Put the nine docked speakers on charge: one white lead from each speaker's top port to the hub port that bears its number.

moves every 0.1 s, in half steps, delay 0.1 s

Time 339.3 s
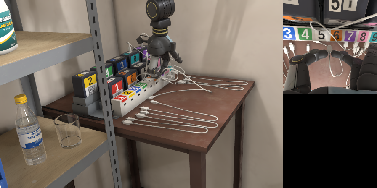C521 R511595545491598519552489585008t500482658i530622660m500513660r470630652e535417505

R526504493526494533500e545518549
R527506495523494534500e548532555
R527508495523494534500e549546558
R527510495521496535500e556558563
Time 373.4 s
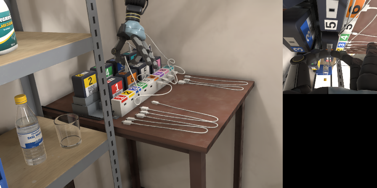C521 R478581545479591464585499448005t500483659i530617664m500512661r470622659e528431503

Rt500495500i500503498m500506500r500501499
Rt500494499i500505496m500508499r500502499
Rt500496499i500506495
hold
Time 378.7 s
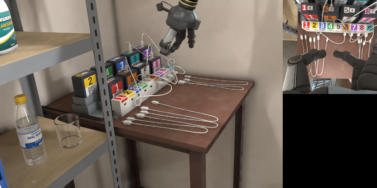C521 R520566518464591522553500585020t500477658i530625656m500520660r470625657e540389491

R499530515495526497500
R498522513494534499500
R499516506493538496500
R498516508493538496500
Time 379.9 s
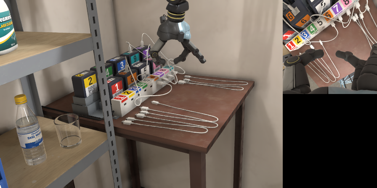C521 R519578524486596525595506531034t500470658i530625656m500527661r470625657e533397490

R498516508493538496500
R498516508493536496500
R497516510493536496500
R497518510493538496500
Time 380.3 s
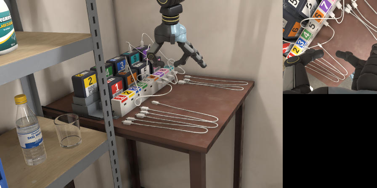C521 R519581526495598521600504502034t500470658i530625656m500527661r470625657e529402488

R498518508492538498500
R498518508492538498500
R500516509491536496500
R498516508491536496500
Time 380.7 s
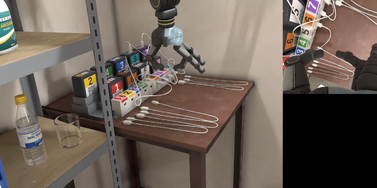C521 R519585527501599517597503478034t500470658i530625656m500527661r470625657e527405488

R496518507493538496500
R498520508492536498500
R498536508494528499500
R498550513496520498500e490550520
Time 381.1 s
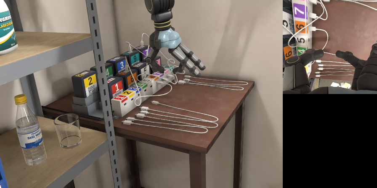C521 R519588528507599510588498453034t500470658i530625656m500527661r470625657e523411486

R497558510498512499500e491556522
R496550507
R500530504500500500500
hold
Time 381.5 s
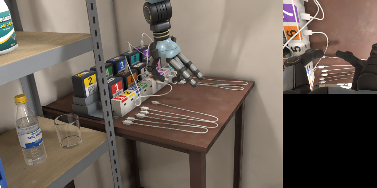C521 R518600531509599507583496444034t500470658i530625656m500527660r470625657e520422490

hold
hold
hold
hold
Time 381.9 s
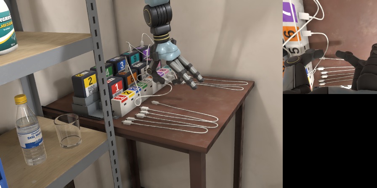C521 R518600531509599507583496445034t500470658i530625656m500527660r470625657e520422490

R507522504500500504500
R513546506501500507500
R515560505
R507556504500500504500
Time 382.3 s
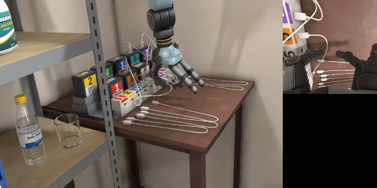C521 R520607532506600507583499445034t500470658i530625656m500527660r470625657e523427497

R501544498
R503532499
R507518490
R514506480
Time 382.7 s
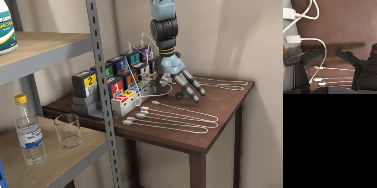C521 R521614532505600507583500445034t500470658i530625656m500527660r470625657e524433500

R526498466
R538498459
R550498467499496497500
R559498480497494496500
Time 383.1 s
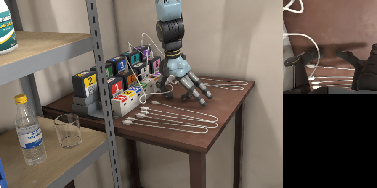C521 R526614525505600507583500445034t500470658i530625656m500527660r470625657e526432502

R564498505496492494500
R564498525496492494500
R560500537496492494500
R558500540496492496500
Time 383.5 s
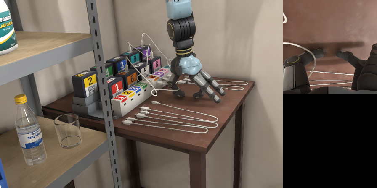C521 R540614528509599505587495450034t500470658i530625656m500527660r470625657e533431509

R556498546496492496500
R551498550497492496500
R541498556499494497500
R535498560499498497500
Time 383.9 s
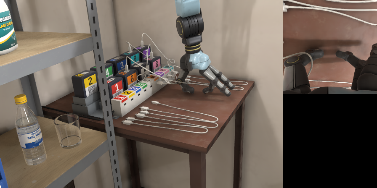C521 R550614536511599504589492455034t500470658i530625656m500527660r470625657e538431514

R529498563
R525498562e531506527
R521498553
R516498539
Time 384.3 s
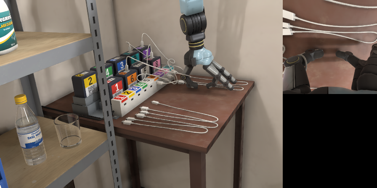C521 R555613549512599503589491456035t500469658i530625656m500527660r470625657e545433520

R511500523t500501500
R506500510
Rt500502500
Rt500503500
hold
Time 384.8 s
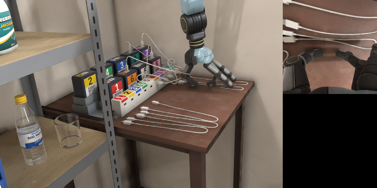C521 R556614552512599504590491457036t500468658i530625656m500527660r470625657e545434520

Rt500504500
Rt500504499
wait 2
R491496491
R480492481
R473490478
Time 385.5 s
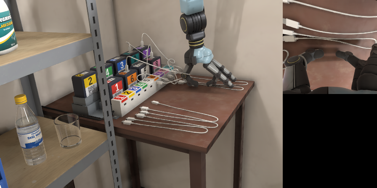C521 R555613551512599504590491457033t500471658i530625656m500527660r470625657e544433520

R475492479
R484496488t500499500
Rt500498500
hold
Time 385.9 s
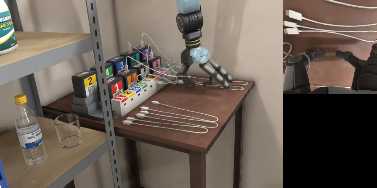C521 R551612548512599504589491455032t500472658i530625656m500527660r470625657e541432517

hold
hold
hold
hold
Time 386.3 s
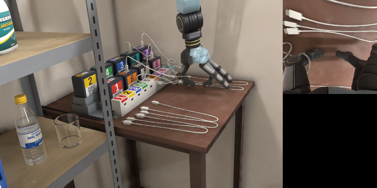C521 R551612548512599504589491455034t500470658i530625656m500527660r470625657e542432517

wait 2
R498498499t500499500m500501499
R497496496t500495500m500505499
R496494496t500492502m500508501
R496494496t500489507m500511507
R495494497t500488512m500511512
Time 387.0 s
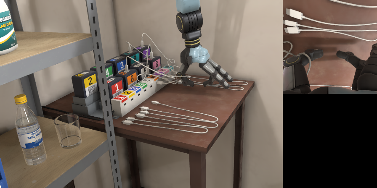C521 R550611547512599504589491455044t500466658i530625656m500533661r470625657e541431516

R495496497t500487516m500507514
R496496498t500488513m500511512
R496496498t500492507
R496494498
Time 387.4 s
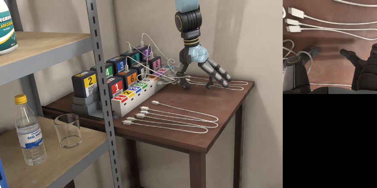C521 R550610547512599504589491455071t500452675i530625656m500546677r470625657e541430515

R496496498t500496500
R496494500t500499498
R496492503t500501499
R496490503t500501500
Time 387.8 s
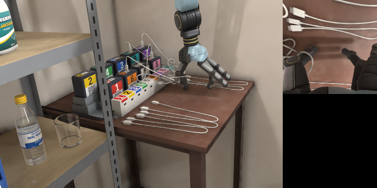C521 R549609547512599504589491455079t500447676i530625656m500550678r470625657e540429515

R496488503
R495484502
R496482503
R496480503
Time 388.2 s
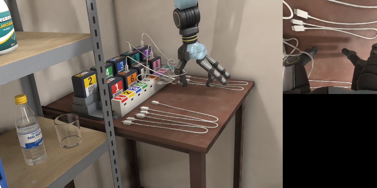C521 R548606547512599504589491455079t500448676i530625656m500550678r470625657e540426514

R496478503
R496476503
R499478502
R499488502
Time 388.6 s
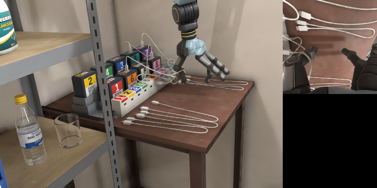C521 R547602548512599504589491455079t500448676i530625656m500550678r470625657e540422512

hold
hold
hold
hold
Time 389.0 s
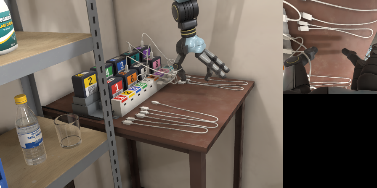C521 R547601548512599504589491455079t500448676i530625656m500550678r470625657e540422512

hold
hold
hold
R498498495t500496500m500503500
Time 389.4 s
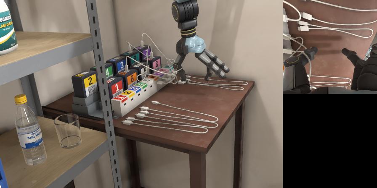C521 R547601548512599504589491455079t500448676i530625656m500550678r470625657e540422512

R496496491t500493500m500507500
R492496489t500490500m500510500
R494496490t500488500m500512500
R494496490t500487500m500512500
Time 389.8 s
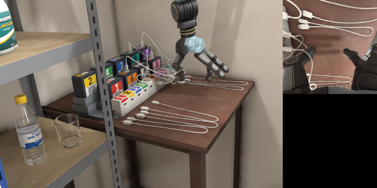C521 R546600546512599504589491455096t500440676i530625656m500559678r470625657e538421511

R495496488t500487500m500512500
R495496488t500488500m500511500
R496496491
R495494493
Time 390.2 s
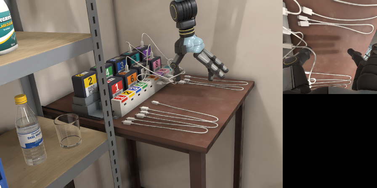C521 R545600544512599504589491455120t500428676i530625656m500571679r470625657e538421510

R496494494
R496494494
R497494496
R497492496
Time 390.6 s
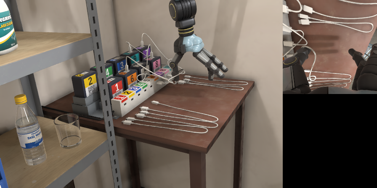C521 R544598543512599504589491455125t500425676i530625656m500573679r470625657e537419508

R496490498
R496488498
R497484501
R499482502
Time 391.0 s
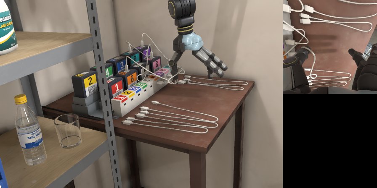C521 R543597543512599504589491455125t500425676i530625656m500573679r470625657e537418507

R499478502
R497480501
R497480501
hold
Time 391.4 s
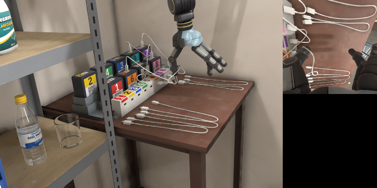C521 R543593543512599504589491455125t500425676i530625656m500573679r470625657e537414506

hold
R500500500
hold
hold
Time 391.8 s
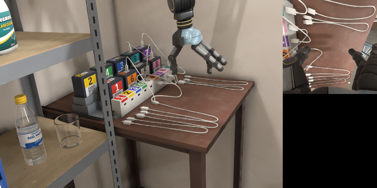C521 R543591543512599504589491455125t500425676i530625656m500573679r470625657e537413505

hold
hold
hold
hold
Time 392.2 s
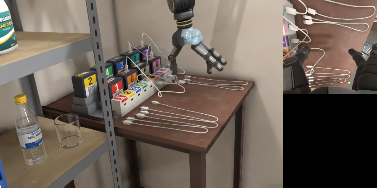C521 R543591543512599504589491455125t500425676i530625656m500573679r470625657e537413505

hold
hold
hold
hold
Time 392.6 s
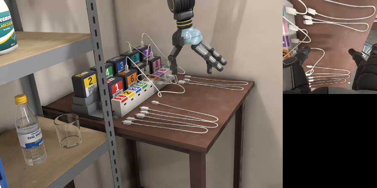C521 R543591543512599504589491455125t500425676i530625656m500573679r470625657e537413505

hold
hold
hold
hold
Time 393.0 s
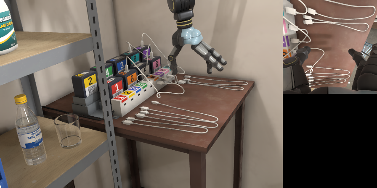C521 R543591543512599504589491455125t500425676i530625656m500573679r470625657e537413505

hold
R485490477500498500500t500502500
R472482457502494501500t500505500m500497500
R468480453502480505500t500508500m500494500
R477486462503468508500t500511500m500491500
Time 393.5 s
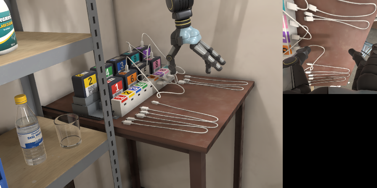C521 R540590539511599504590492457124t500426676i530625656m500573679r470625657e535411502

R483488471502462510500m500489500
R483490471503462508500t500507500m500489500
R479488470503462508500t500505500m500489500
R479488470504460509500t500505500m500489500
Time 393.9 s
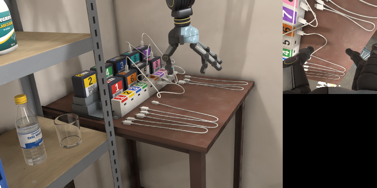C521 R536587533504600508598497480102t500436676i530625656m500561679r470625657e539406503

R482488473504462509500t500506500m500489500
R483490471506462510500t500508500m500489496
R481492471509462509500t500509499m500488490e507488499
R479494470509462509500t500509500m500489486e497492492
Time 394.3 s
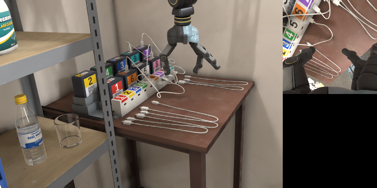C521 R532585527496599512600503507084t500441676i530625656m500548678r470625657e542402504

R479496471510462507500t500508499m500490486e490498488
R478498473511464505500t500509494m500490491e485502486
R477502475513464506500t500510489m500490495e473506478
R475506474515464505500t500511484m500490498e463512471
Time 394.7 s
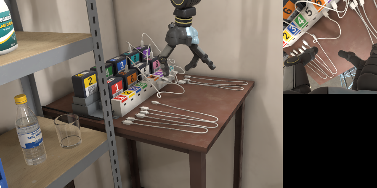C521 R527584520486598517593507537056t500453673i530625656m500532661r470625657e539402500

R476508477515462505500t500511486m500494499e461518470
R475510479516462504500t500509491m500495500e458520468
R477510479516464504500t500507497m500495500e455522464
R476512481517466502500t500506500m500495500
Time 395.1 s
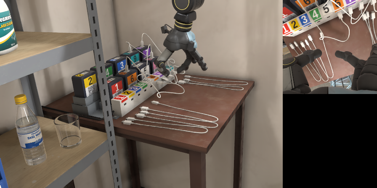C521 R521586516478595523580504561035t500466657i530625656m500524660r470625657e531405494

R474512480518464500500t500505501
R474510480519464498500t500505501
R477510479519464498500t500506500
R477512479518466500500t500505500
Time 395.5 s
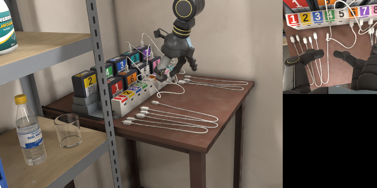C521 R516587512472592527564497577026t500471658i530625656m500520660r470625657e523409486

R468518475513472500500t500505500
R461526471512480499500t500501499i500499501m500497499r500499501
R456542471507488499500t500503498i500494505m500492497r500494505e456550449
R459558475t500499500i500500501m500499500r500500501e461562462
